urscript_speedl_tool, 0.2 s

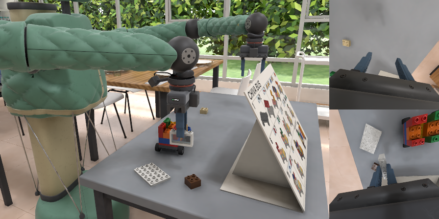R 40 287 652, 0 100 0, 30 0 95, 14. L 377 227 1123, 0 100 0, 94 0 -34, 67. Base. Camera 1154, -1 32 95, 100 2 0

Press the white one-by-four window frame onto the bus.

speedl(in_tool([0.071, 0.200, -0.078, 0.01, -0.01, 0.03]), a=5) # right
rq_move(238) # right
speedl(in_tool([0.000, 0.000, 0.000, 0.00, 0.00, 0.00]), a=5) # left
rq_move(99) # left
set_base([0.000, 0.000, 0.00])
